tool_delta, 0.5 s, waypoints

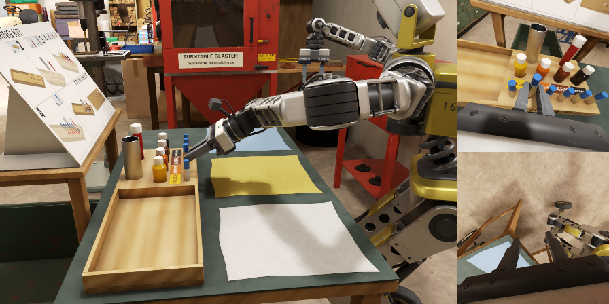R 331 290 1469, -3 98 -21, 99 0 -17, 51. L -103 362 875, -85 53 -1, -1 0 100, 16. Base. Camera 453, 0 37 93, 100 1 0

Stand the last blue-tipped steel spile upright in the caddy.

R500500500500501499500 L492500505501500499484 B500500500
